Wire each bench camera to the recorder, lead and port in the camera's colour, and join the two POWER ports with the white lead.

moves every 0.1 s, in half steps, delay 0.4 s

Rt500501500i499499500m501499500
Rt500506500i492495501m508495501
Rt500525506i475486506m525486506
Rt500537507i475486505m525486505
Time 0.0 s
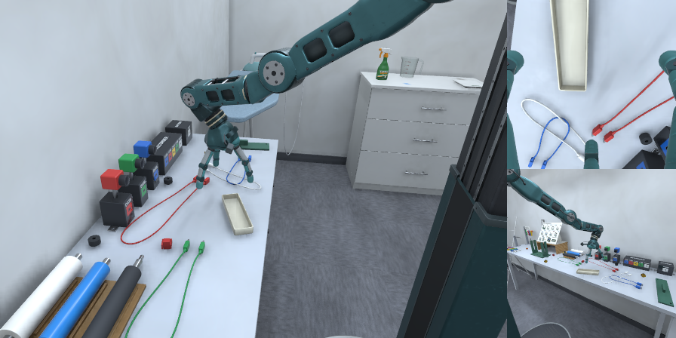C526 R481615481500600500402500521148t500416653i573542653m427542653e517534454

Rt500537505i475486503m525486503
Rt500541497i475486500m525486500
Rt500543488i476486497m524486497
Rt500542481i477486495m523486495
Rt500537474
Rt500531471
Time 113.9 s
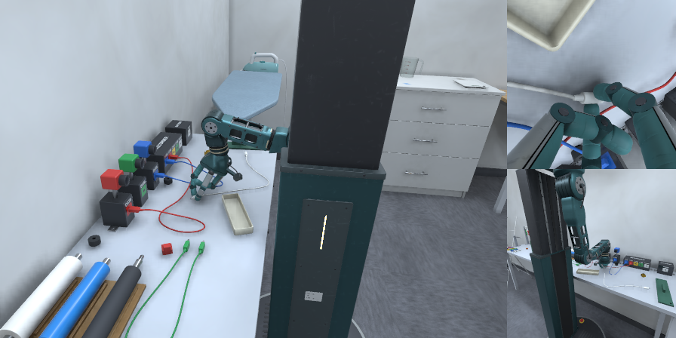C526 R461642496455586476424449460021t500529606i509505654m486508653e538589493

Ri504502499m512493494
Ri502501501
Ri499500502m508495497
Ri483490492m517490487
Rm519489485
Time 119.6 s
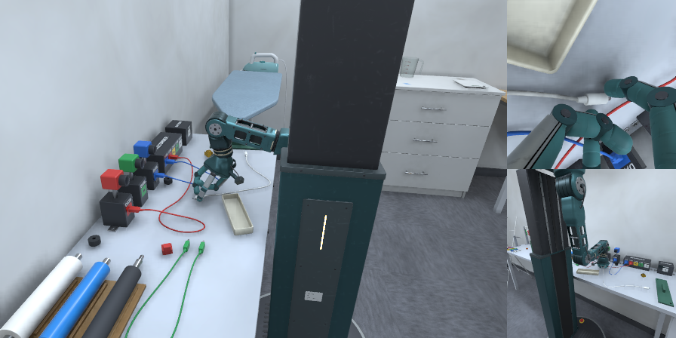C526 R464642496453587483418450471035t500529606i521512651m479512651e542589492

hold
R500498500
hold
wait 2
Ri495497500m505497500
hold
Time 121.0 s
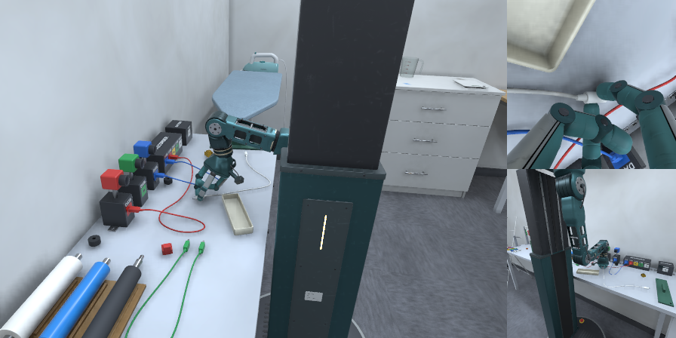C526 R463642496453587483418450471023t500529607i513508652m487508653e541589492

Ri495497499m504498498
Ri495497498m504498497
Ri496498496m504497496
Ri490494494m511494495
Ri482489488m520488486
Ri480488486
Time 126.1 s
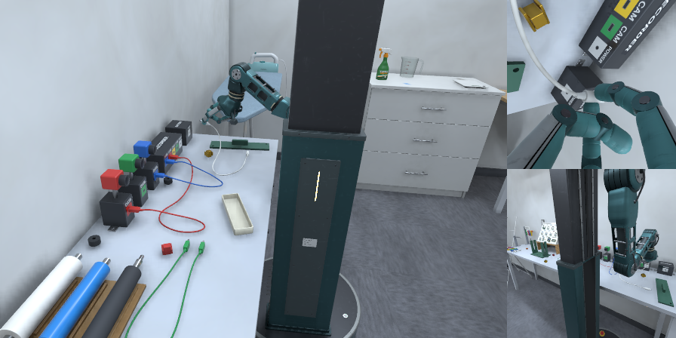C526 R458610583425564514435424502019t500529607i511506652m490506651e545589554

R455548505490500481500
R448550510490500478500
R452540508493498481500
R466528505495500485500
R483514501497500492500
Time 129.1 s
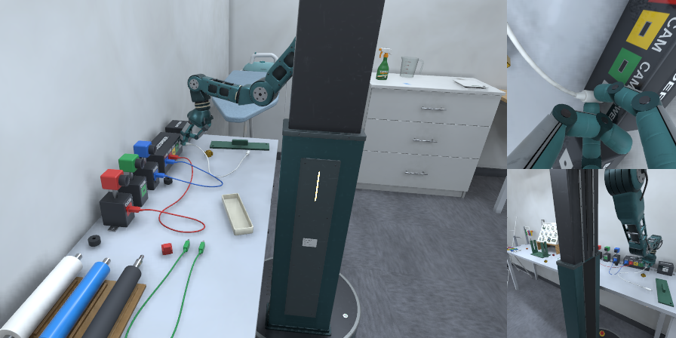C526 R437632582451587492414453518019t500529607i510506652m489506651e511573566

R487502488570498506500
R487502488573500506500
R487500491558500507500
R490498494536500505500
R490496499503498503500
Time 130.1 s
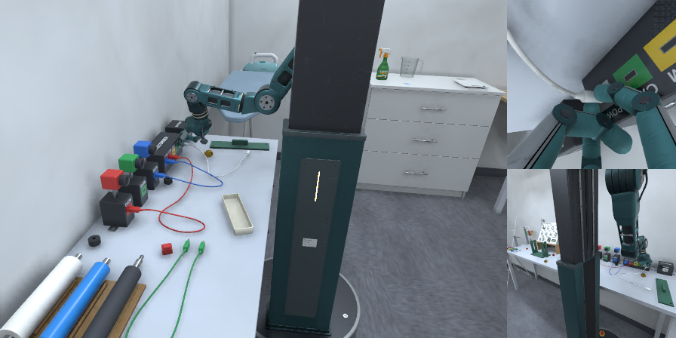C526 R436632581450583525414448498019t500529607i510506652m489506651e514577556

hold
hold
R494496500
R499496499
R503496500
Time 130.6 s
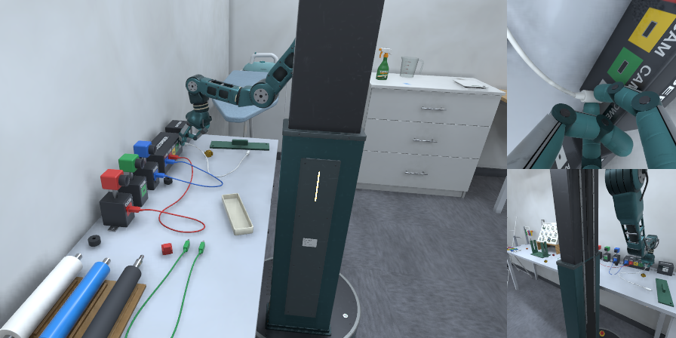C526 R435632582450587503414450511019t500529605i510506652m489506651e512575563

R507496498
R508498500
hold
R507500498t500500501
hold
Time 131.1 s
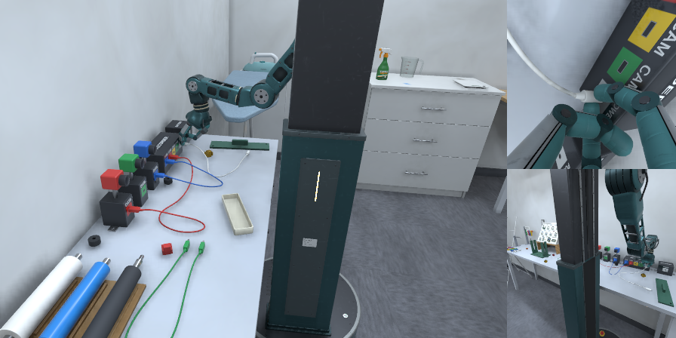C526 R436632582450586503414450511019t500529605i510506652m489506651e513575562

Ri499500497m501500497
Rt500500501i511506500m489506500
Ri514508503m485508503
Ri511507504m489506504
Ri505503503m495503503
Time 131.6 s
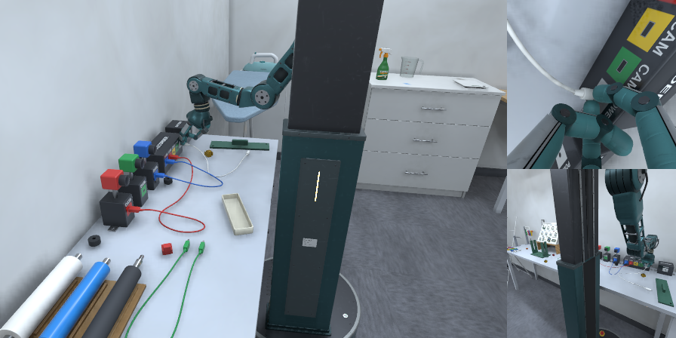C526 R436631582449586503415449511012t500529606i505503649m494504648e513576562

Rt500500499m500500502
hold
hold
hold
hold
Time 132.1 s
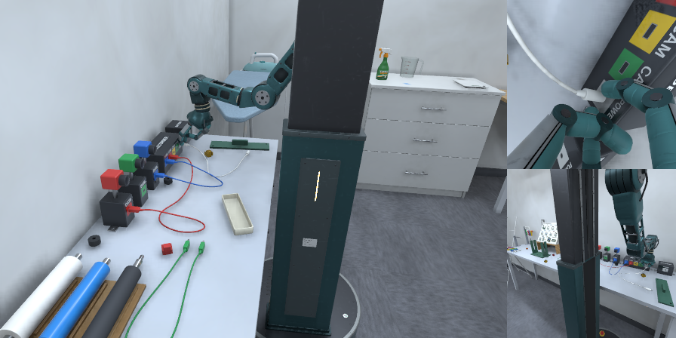C526 R436632581450586503414450511033t500529607i519511652m480511652e513576562

R517486499502500504500t500500501
R535470497503500511500
R556460494505500521500
R570458493509504529500
R586462494506522529500
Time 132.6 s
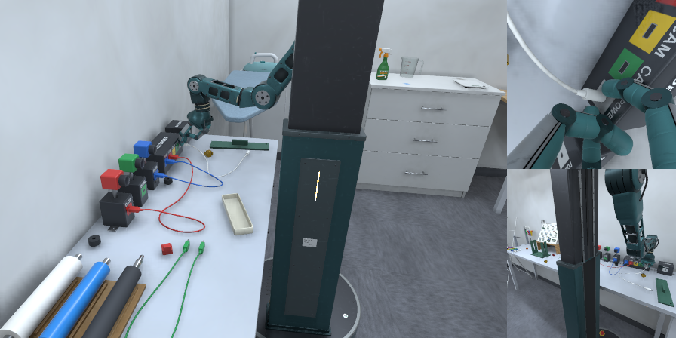C526 R437632581449586503414449511032t500529606i519511652m481511653e515577562

R590468495500542524500
R581480497493558517500
R568492499488566511500
R557500500482570505500
R551502503482570502500
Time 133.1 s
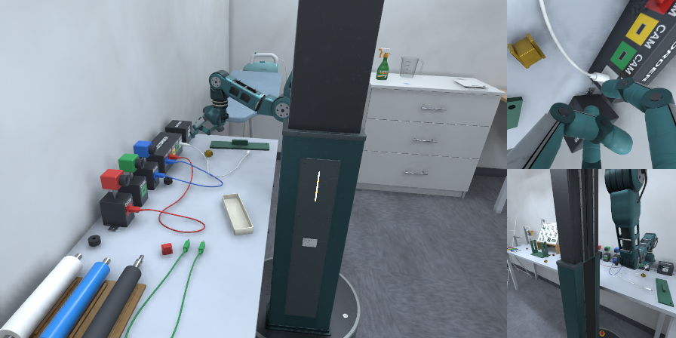C526 R453621580434574513427433516032t500530606i519511652m481511653e540588554

R551502506482570500500
R553502504482568500500
R553502504483568498500
R553504504484570497500
R554506505484570494500
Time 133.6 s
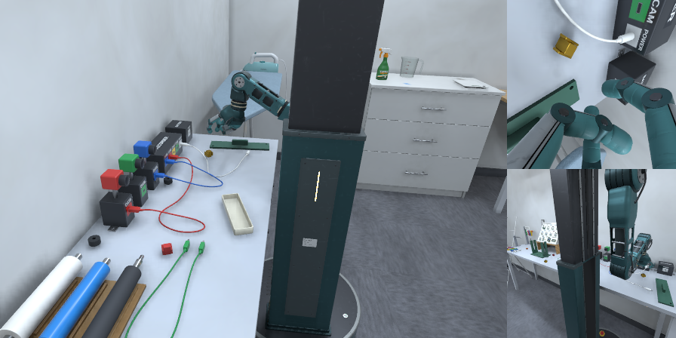C526 R469620581445573541455433559032t500529607i519511652m482511653e552590550

R556510507485570492500
R560522508487566488500
R563532508488556484500
R554542505490534481500
R541542505495514482500
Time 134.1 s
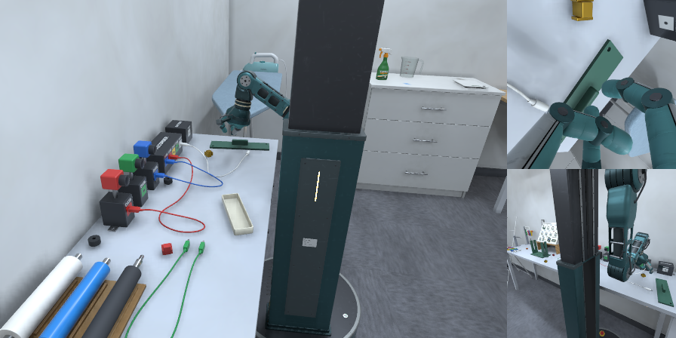C526 R484621582477581554498445583032t500529607i519511652m482511653e555590549

R523528502497502489500
hold
hold
hold
R499516499500502497500
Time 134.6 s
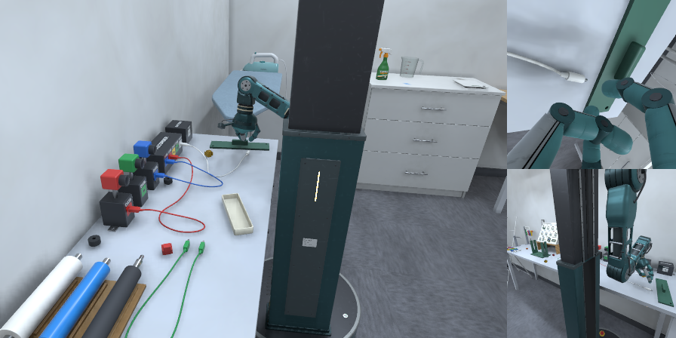C526 R498630584507586550519449584032t500530606i519511652m482511653e557590549

R497534497498504496500
R498546496498504496500
R500544497500502497500
R501536499
R500526500
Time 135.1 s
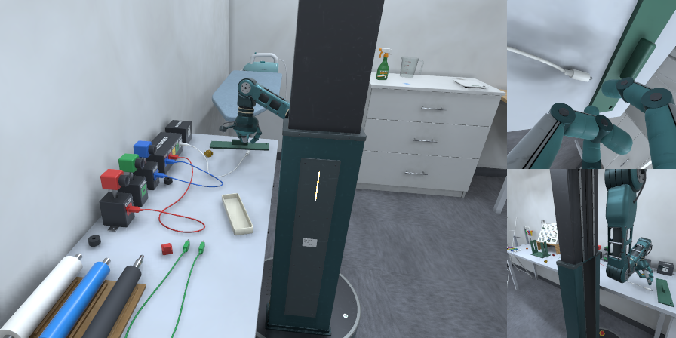C526 R498632583509586550519450584032t500530606i519511652m482511653e557590549

R500518500
R500512500
hold
hold
R500498500
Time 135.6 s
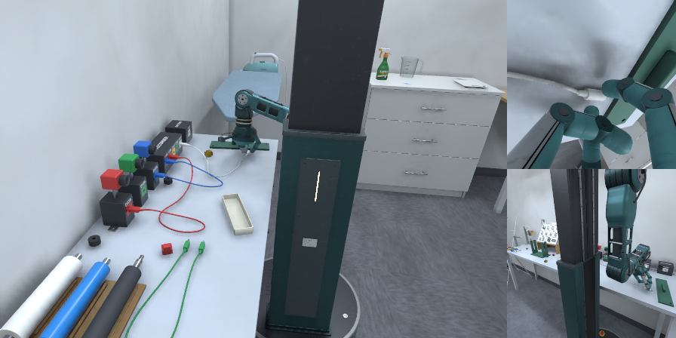C526 R498642583511586549519450584032t500529607i519511652m482511653e557590549

Rm499500500
R500498500
R500498500
hold
hold
Ri493496500m507496500
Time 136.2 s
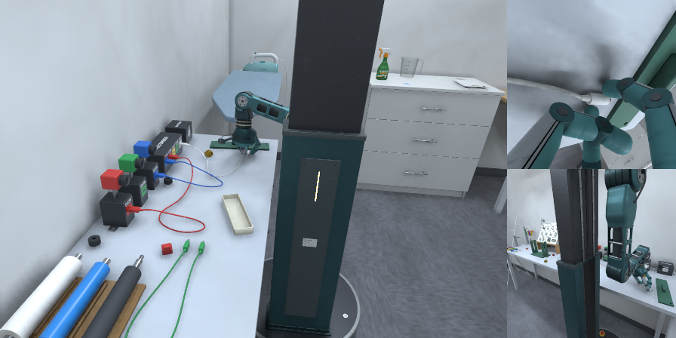C526 R498642583511586549519450584032t500529607i519511652m481511653e557590549

hold
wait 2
Rm503498499
Ri498499500m504498499
Rm505497499
Ri497498499m505497498
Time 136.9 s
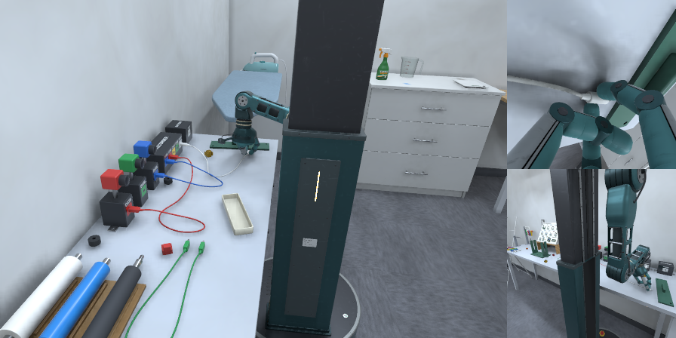C526 R498642583511586549519450584024t500529607i513508653m486508653e557590549

Rm506497497
Ri496498498
Ri496497497m505497497
Rm504497497
Ri489494495m512493494
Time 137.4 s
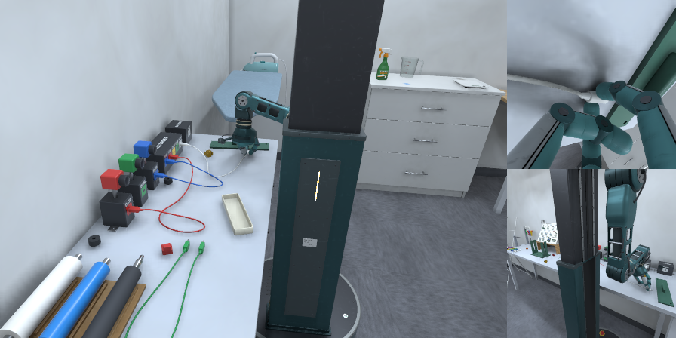C526 R498642583511586549519450584022t500529607i513507653m488507653e557590549

Ri482490488m518490488
hold
hold
Rm516491489
Rt500500499
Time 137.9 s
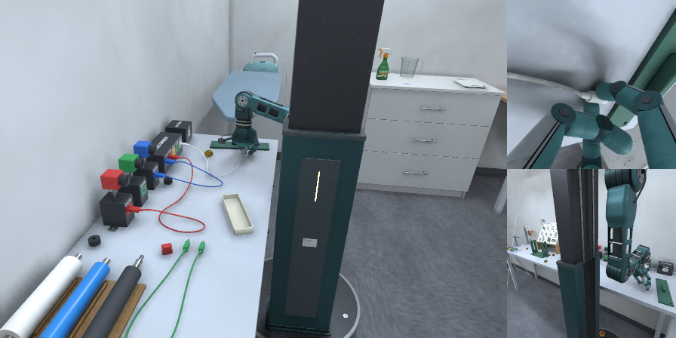C526 R498642583511586549519450584021t500530606i512507652m489506652e557590549

hold
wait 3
R489474509
R477448520500498500500
R466426532505488510500
R467426537508474518500
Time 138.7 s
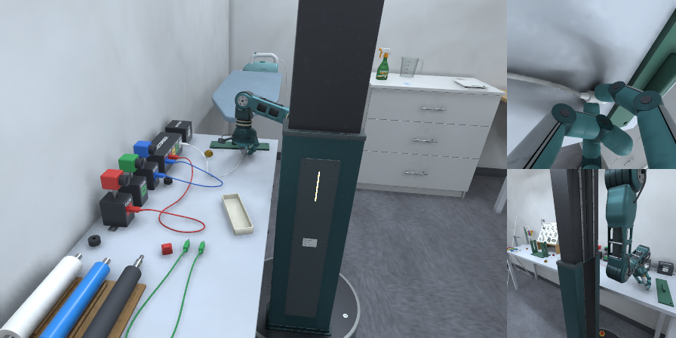C526 R498642583511586549519450584020t500529606i511506651m489506651e557590549

R471440541512458519500
R478460540515446516500
R484478536518440510500
R484486534519438506500
R484490534520440502500
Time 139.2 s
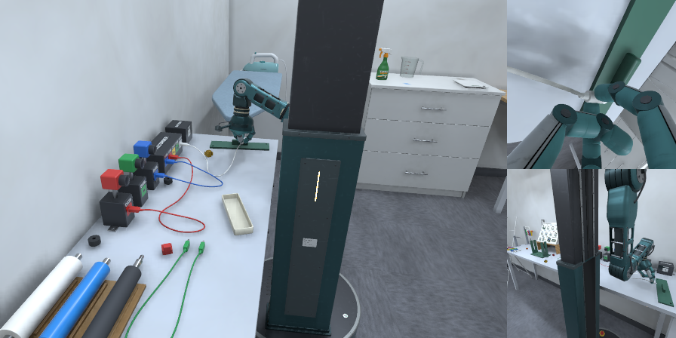C526 R491628590497585553513448585020t500529606i511506651m489506651e553590550

R485492532520440499500
R486496531520440496500
R488496529519440493500
R485496532518442492500
R482494532518442489500
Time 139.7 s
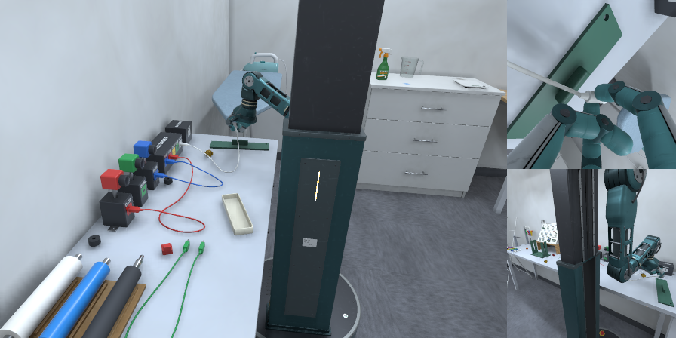C526 R486623598466576555478437574020t500529606i511506651m489506651e556590550

R475494534516440488500
R469492534515438486500
R456488541513438485500
R440484540512440484500
R416482535505460488500
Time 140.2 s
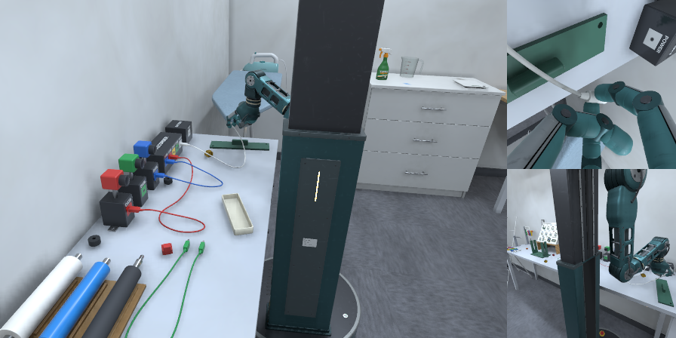C526 R481621607443571541440430539020t500529606i511506651m489506651e552589553

R399486526497480492500
R400504518489494488500
R417522512485500481500
R444528506483502480500
R468522503488500484500
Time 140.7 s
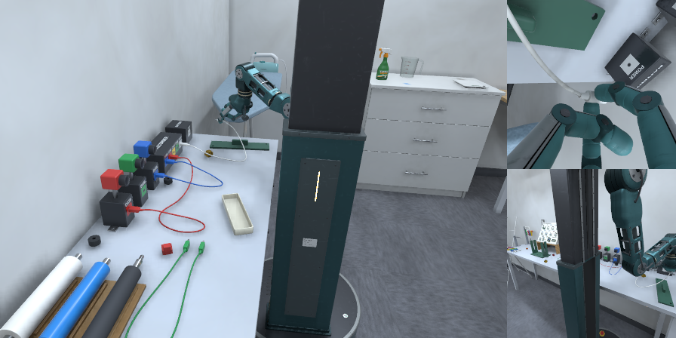C526 R466618616437576519423436502020t500529606i511506651m489506651e534584567

R487512502492500491500
hold
hold
hold
R497510495499500499500
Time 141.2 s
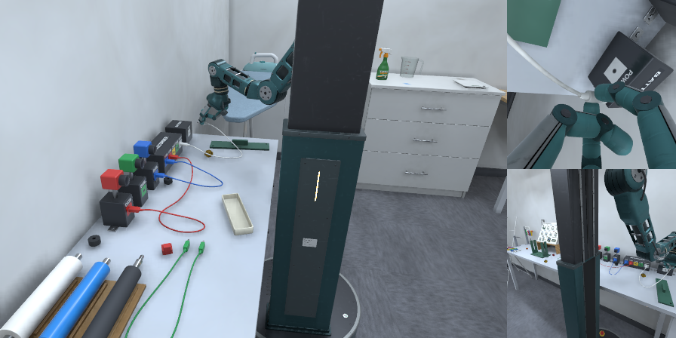C526 R450623618449585509415448507020t500529606i511506651m489506651e518574577

R491524486498500496500
R486534480497500495500
R483536480496500496500
R482530484497500497500
R481520491
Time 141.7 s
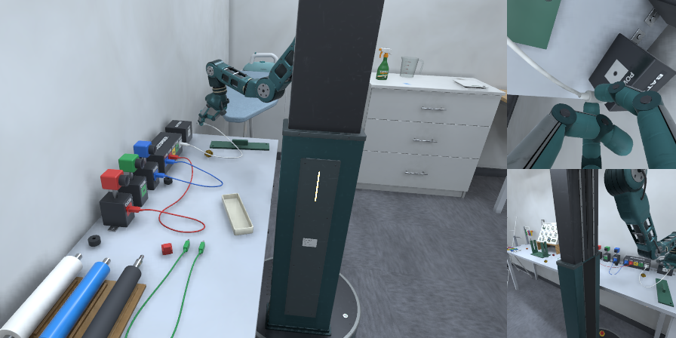C526 R450624618449586508414449508020t500529606i511506651m489506651e517574577

R483510498499500499500
R487504502
R487500502
R489500501
R489498501
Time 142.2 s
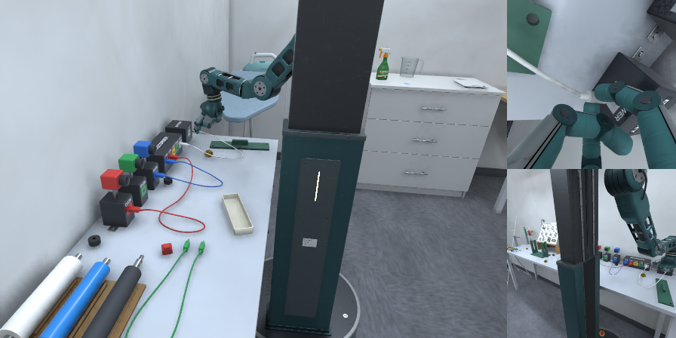C526 R445632613452588506413452509020t500529606i511506651m489506651e513571577

R489498501
R490498502494500500500
R490498502490500499500
R489498503484500499500
R489498503482500500500
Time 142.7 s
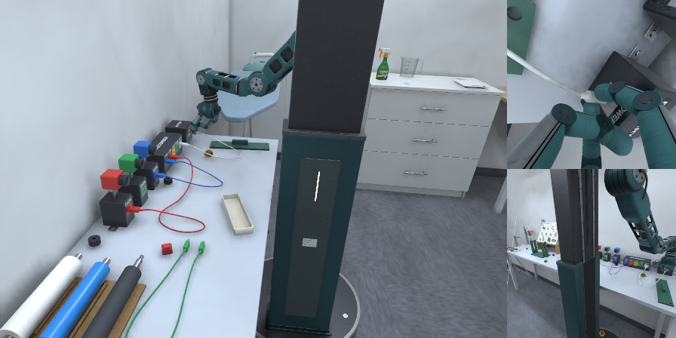C526 R442632614453588505413453510020t500529606i511506651m489506651e510568578

R490498505480498501500
R490498505482498502500
R489498503483500501500
R488500505483500501500
R489498503483500501500
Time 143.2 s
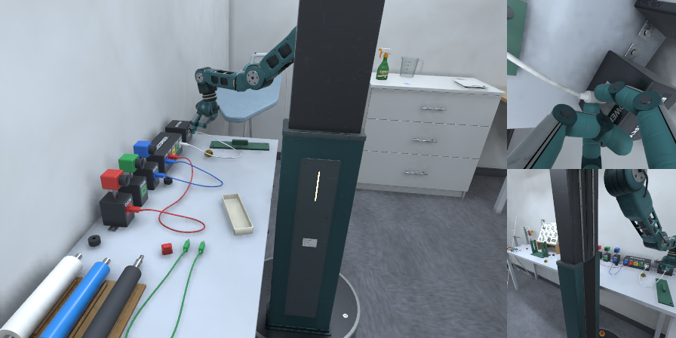C526 R441632614454589495412455515020t500529606i511506651m489506651e506561584

R492496500489500501500
hold
R490498499507500501500
R491498498514500502500
R491498495519500503500
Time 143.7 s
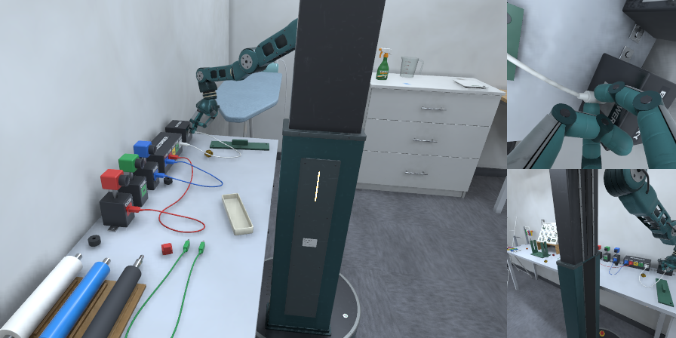C526 R441632615454587482412458522020t500529606i511506651m489506651e499545593

R491498495519500503500
R490498496519500503500
R490498496519498503500
R490500496529498504500
R490502491550500504500
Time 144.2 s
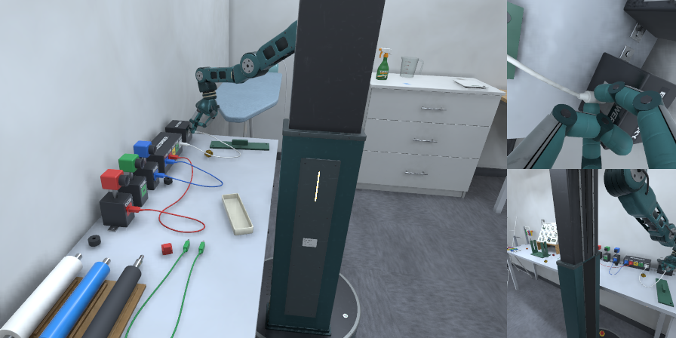C526 R441632614454588489412456518020t500529606i511506651m489506651e504558586

R489502488561500504500
R490502491553500504500
hold
R492498500493500502500
R492496506467498500500
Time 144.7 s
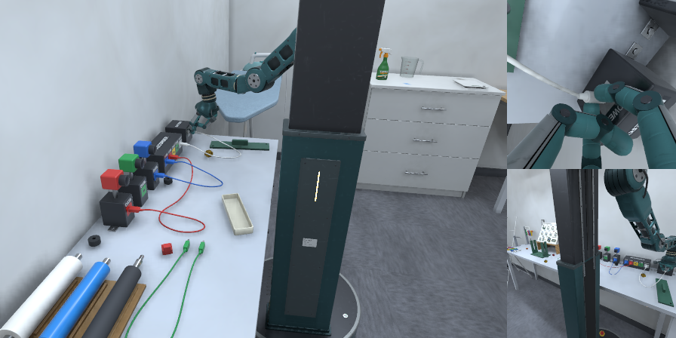C526 R440632614453587515413452505020t500529606i511506651m489506651e510571573

R492496509453498498500
R492496506457498500500
R493496505474498499500
hold
R493498499499500501500
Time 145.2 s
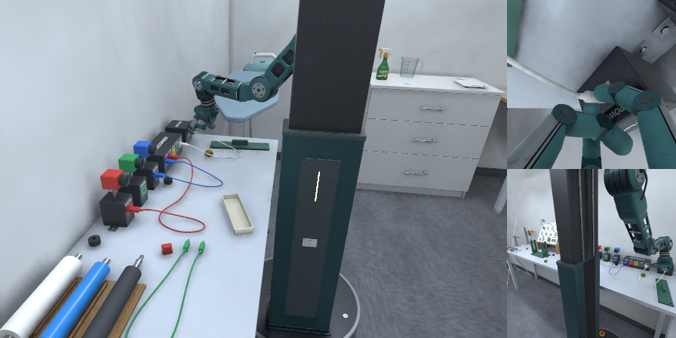C526 R440632614452586517413451504020t500529606i511506651m489506651e509569576

hold
hold
R496498499
R499498499
R504498498
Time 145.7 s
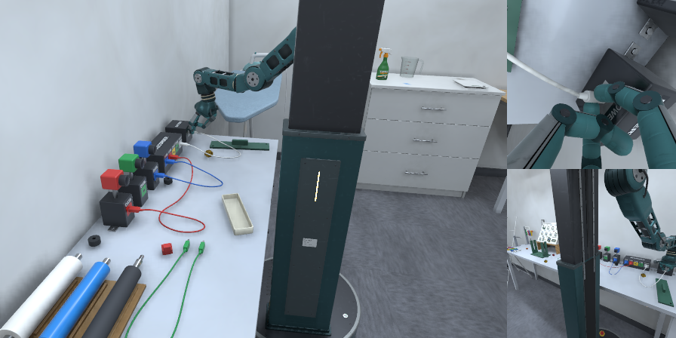C526 R440632614453588503412453511020t500529606i511506651m489506651e507565580

R510498498
hold
hold
hold
Ri511506499m489506499
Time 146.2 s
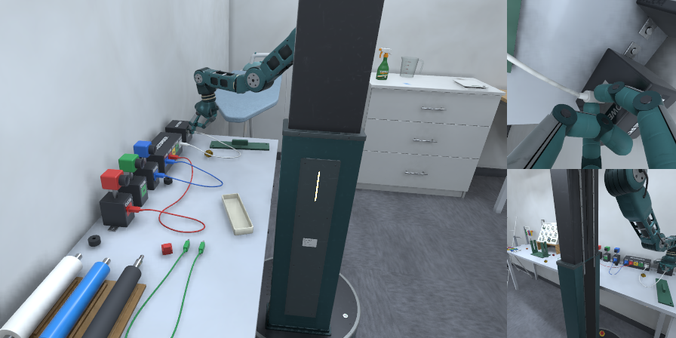C526 R440632614453588503413453511020t500529606i511506651m489506651e508566580

Rt500500501i510506498m490506498
Ri510506498
Ri508504502m493504502
Ri502501503m499501502
Ri499500503m501499502
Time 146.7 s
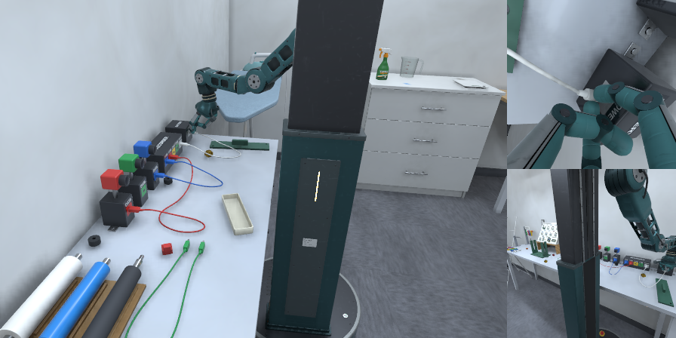C526 R441632614453588503413453511026t500529606i515508649m485509649e509566579

Ri498499502m502499501
Ri498499501m502499501
hold
hold
hold
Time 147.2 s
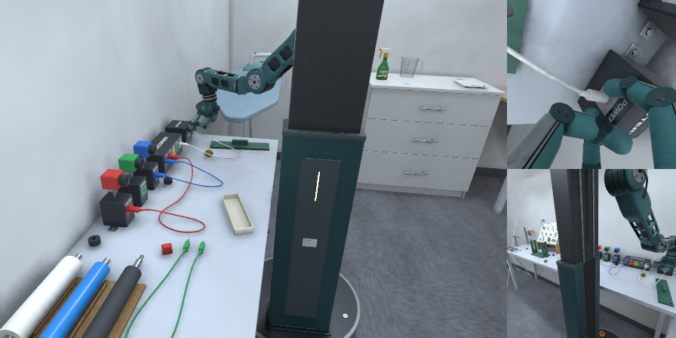C526 R441632614453588503413453511034t500530606i520512652m480511652e509567579

hold
R518484498
R537468495501500501500
R552460496506500508500
R558462492512502519500
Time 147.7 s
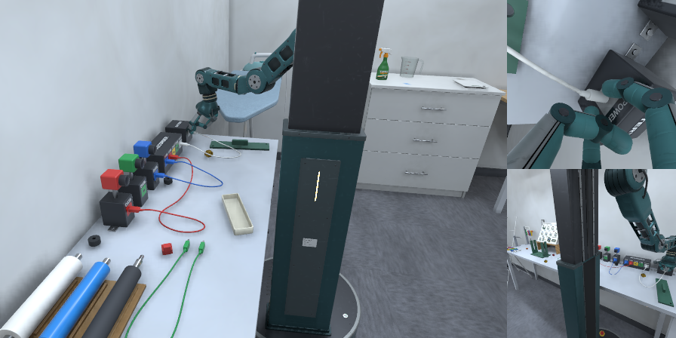C526 R441632614453588503413453511032t500529607i519511652m481511652e509567579

R564466479517506526500
R564466464517516529500
R557472439509532529500
R546480418500544527500
R534488407491550522500
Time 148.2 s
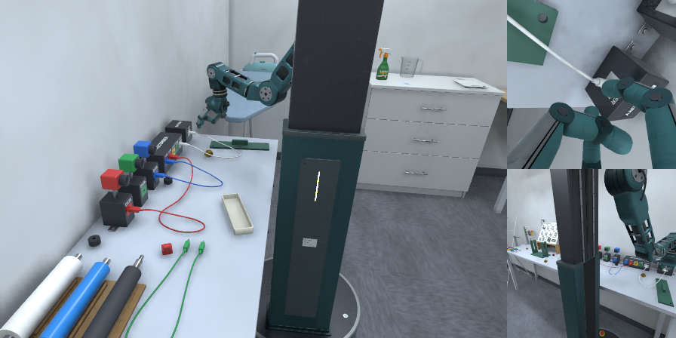C526 R453623612444582510418443508032t500529607i519511652m481511652e525579571

R527492409485550516500
R523494414480548514500
R524494419479546511500
R524494419478546507500
R524494419476546506500
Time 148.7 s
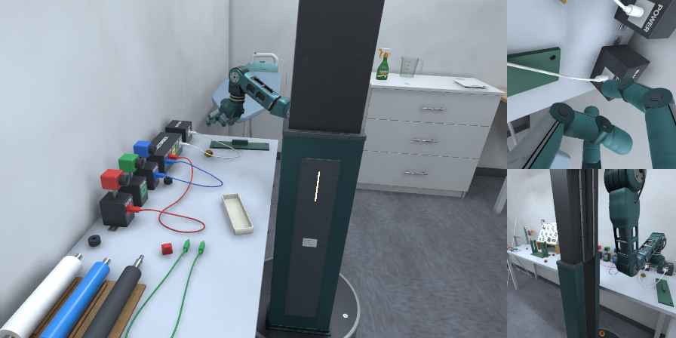C526 R464617593436570533439428535032t500530606i519511652m481511652e546589554

R522494421476544503500
R523492424476544500500
R521492422479544497500
R521492422477546496500
R522492421478546494500
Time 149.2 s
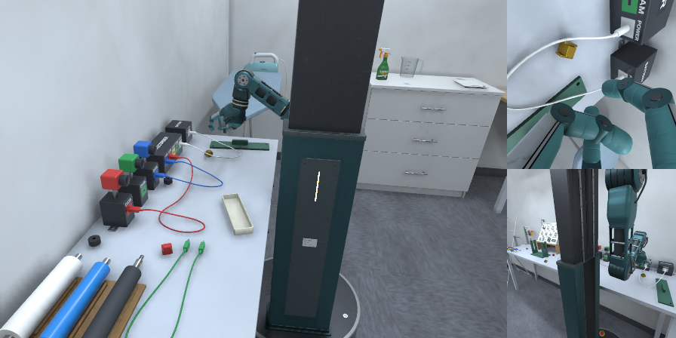C526 R470616572447573543465435567032t500530606i519511652m481511652e554590549

R522492421480546493500
R522494418481546491500
R521494422482546490500
R518494435487540491500
R514494451491530492500
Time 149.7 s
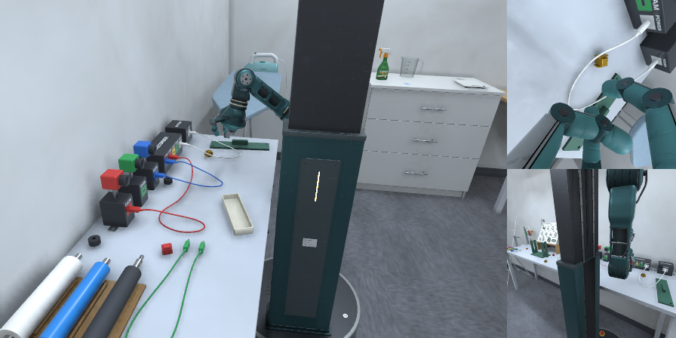C526 R477614552468583546494450586032t500529607i519511652m481511652e551590547

R508498473496518496500
hold
hold
hold
hold
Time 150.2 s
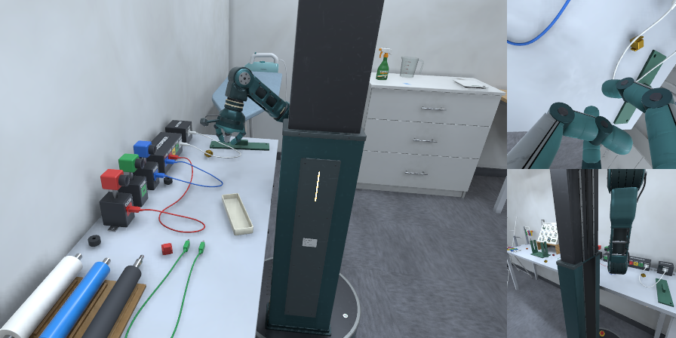C526 R481613537488589545518458589032t500530607i519511652m481511652e545589544

B499500500
B495500500
B487500500
B477500500
R500498494500500500500 B467500500
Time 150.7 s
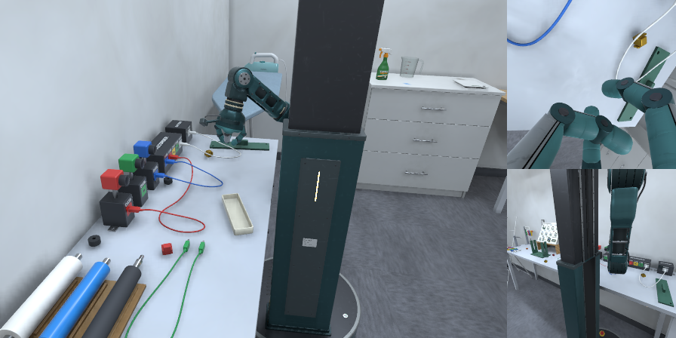C526 R481613537488589544518458589032t500530606i519511652m481511652e545589544

B457500500
B449500500
B442500500
B437500501
B432500501
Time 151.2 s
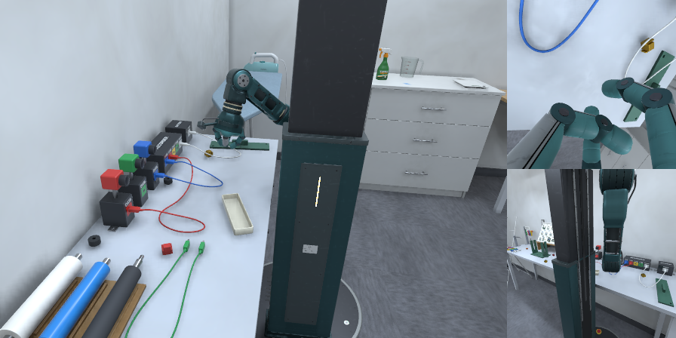C526 R480613525488589544518458589032t500530607i519511652m481511652e544589531

B429500501
B427500500
B426500500
B426500500
B429500501
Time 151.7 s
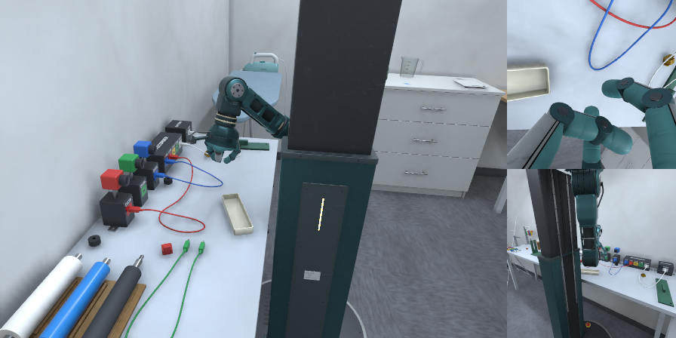C526 R477613492488589544518458589032t500529607i519511652m481511652e541589499

B433500501
B438500500
B444500500
B451500500
B459500500
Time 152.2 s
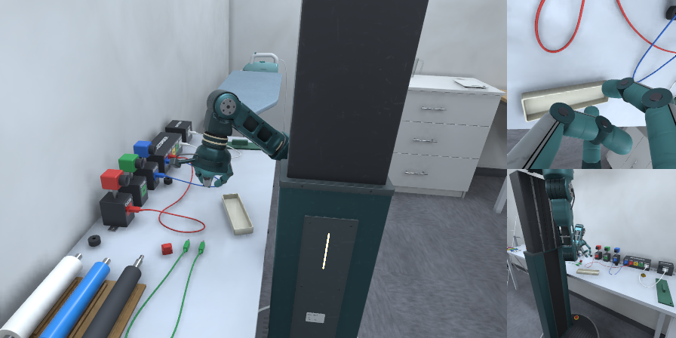C526 R473613455488589544518458589032t500530606i519511652m481511652e537589462

B468500500
B478500500
B488500500
hold
hold
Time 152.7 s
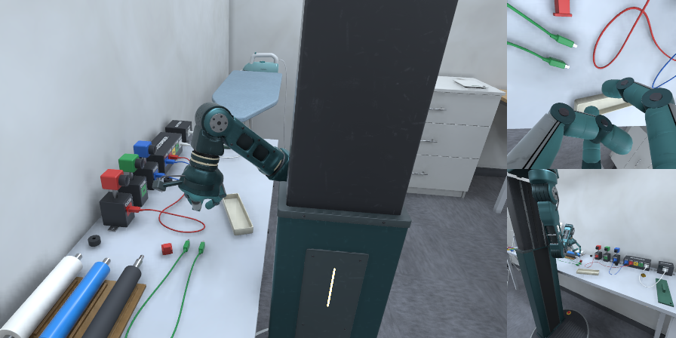C526 R471613431488589544518458589032t500530606i519511652m481511652e535589439

hold
hold
hold
hold
hold
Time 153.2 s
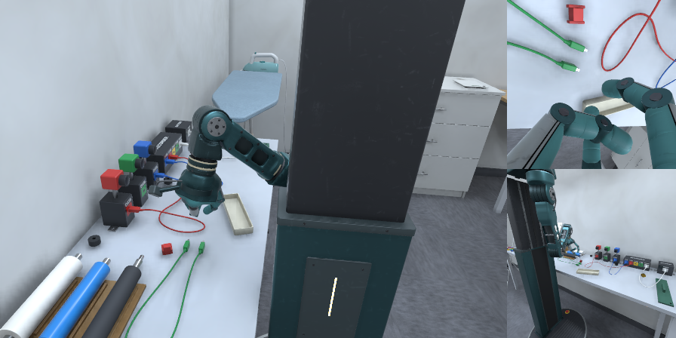C526 R470613429488589544518458589032t500529607i519511652m481511652e534589436

hold
hold
hold
R500522500502500494500
R497546503505500486500
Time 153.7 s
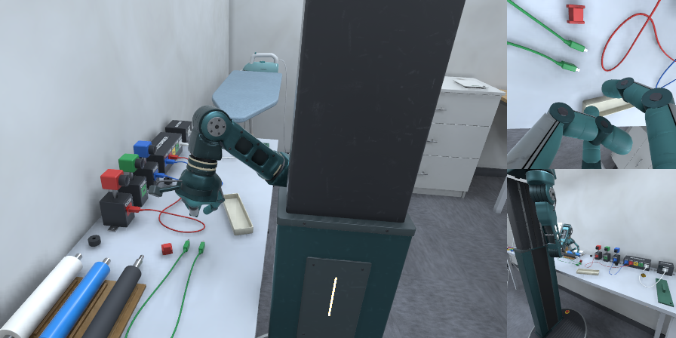C526 R470613429488589544518458589032t500530607i519511652m481511652e534589436

R498564506506500478500
R496568504507500477500
R497562503506500481500
R497546503505500486500
R500524503
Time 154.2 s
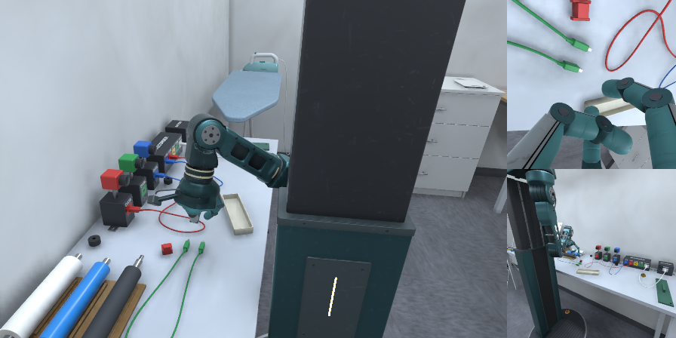C526 R470620429495588547514454588032t500530606i519511652m481511652e533588435

R500508500
hold
R500500500
Rt500496511i501501500m503498500
Rt500482531
